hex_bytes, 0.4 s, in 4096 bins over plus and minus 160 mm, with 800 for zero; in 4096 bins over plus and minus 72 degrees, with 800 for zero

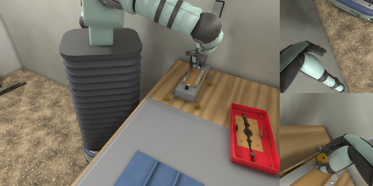R 308 528 874, 0 100 -1, 7 1 100, 28, tips 13 19 104, 20 60 106, 6 60 106. L -320 867 1253, -72 67 18, -69 -71 -12, 81, tips 13 10 103, 18 -89 104, 3 -89 105. Base. Camera 1366, 2 64 77, 100 -3 0

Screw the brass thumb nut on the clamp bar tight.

8057F38017FF7FE39BA6F8008008008008008008008008008068057FE800800800000800800800800800800800800800800800800
